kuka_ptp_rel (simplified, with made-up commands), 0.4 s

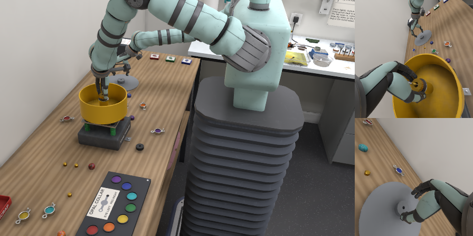R joints 34 44 -34 70 62 -53 24, 573 -329 56, 0 0 -100, 98 18 0, 50, tips 13 8 105, 18 71 106, 3 70 105. L joints 119 31 -147 95 34 10 88, 497 94 191, -7 10 -99, -57 81 12, 37, tips 13 -14 105, 18 -64 105, 3 -65 105. Torso joints 343. Base. Camera 99 1081 822, 10 -82 -57, -98 -17 7

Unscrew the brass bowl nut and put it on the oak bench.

R: PTP_REL {A1 0.09, A2 0.01, A3 0.00, A4 0.03, A5 0.02, A6 -0.13, A7 0.08}
R: GRIP(50.4)
L: PTP_REL {A1 -6.13, A2 2.19, A3 6.20, A4 -11.15, A5 -32.84, A6 24.51, A7 -10.77}
L: GRIP(37.4)
